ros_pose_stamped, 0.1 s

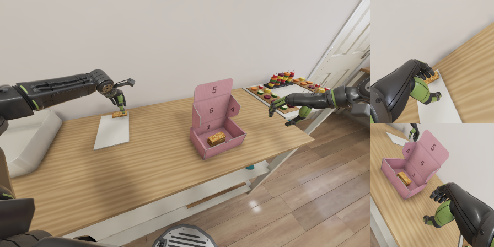R 528 -313 174, 11 17 -98, 55 81 21, 51, tips 15 14 124, 21 80 125, 4 80 125, -13 80 122, -28 83 109. L 600 419 102, 0 1 -100, -89 -45 0, 51, tips 15 -14 124, 21 -79 126, 4 -80 125, -13 -80 122, -27 -82 109. Base. Head 8 43. Camera 105 11 497, 72 10 -68, 14 -99 0
right_pose: {position: {x: 0.5277, y: -0.3127, z: 0.1741}, orientation: {x: 0.291, y: 0.951, z: 0.100, w: 0.029}}
right_gripper: {position: 0.0513}
right_thumb: {thumb_x: 0.0151, thumb_y: 0.0138, thumb_z: 0.1245}
right_index: {index_x: 0.0211, index_y: 0.0800, index_z: 0.1253}
right_middle: {middle_x: 0.0039, middle_y: 0.0800, middle_z: 0.1253}
right_ring: {ring_x: -0.0127, ring_y: 0.0805, ring_z: 0.1218}
right_little: {little_x: -0.0277, little_y: 0.0827, little_z: 0.1091}
left_pose: {position: {x: 0.6005, y: 0.4187, z: 0.1021}, orientation: {x: -0.852, y: 0.524, z: 0.002, w: 0.002}}
left_gripper: {position: 0.0507}
left_thumb: {thumb_x: 0.0151, thumb_y: -0.0138, thumb_z: 0.1243}
left_index: {index_x: 0.0213, index_y: -0.0791, index_z: 0.1257}
left_middle: {middle_x: 0.0036, middle_y: -0.0800, middle_z: 0.1253}
left_ring: {ring_x: -0.0126, ring_y: -0.0802, ring_z: 0.1219}
left_little: {little_x: -0.0270, little_y: -0.0821, little_z: 0.1094}
base: {forward: 0.0000, left: 0.0000, turn_left: 0.000}
head: {pan: 0.138, tilt: 0.751}

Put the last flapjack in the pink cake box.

right_pose: {position: {x: 0.5278, y: -0.3127, z: 0.1742}, orientation: {x: 0.290, y: 0.951, z: 0.100, w: 0.029}}
right_gripper: {position: 0.0518}
right_thumb: {thumb_x: 0.0152, thumb_y: 0.0135, thumb_z: 0.1245}
right_index: {index_x: 0.0211, index_y: 0.0808, index_z: 0.1253}
right_middle: {middle_x: 0.0040, middle_y: 0.0801, middle_z: 0.1253}
right_ring: {ring_x: -0.0127, ring_y: 0.0807, ring_z: 0.1218}
right_little: {little_x: -0.0275, little_y: 0.0825, little_z: 0.1090}
left_pose: {position: {x: 0.6276, y: 0.4638, z: 0.0978}, orientation: {x: -0.847, y: 0.531, z: 0.003, w: 0.002}}
left_gripper: {position: 0.0509}
left_thumb: {thumb_x: 0.0151, thumb_y: -0.0136, thumb_z: 0.1243}
left_index: {index_x: 0.0213, index_y: -0.0793, index_z: 0.1257}
left_middle: {middle_x: 0.0037, middle_y: -0.0800, middle_z: 0.1252}
left_ring: {ring_x: -0.0126, ring_y: -0.0803, ring_z: 0.1219}
left_little: {little_x: -0.0271, little_y: -0.0823, little_z: 0.1093}
head: {pan: 0.137, tilt: 0.750}
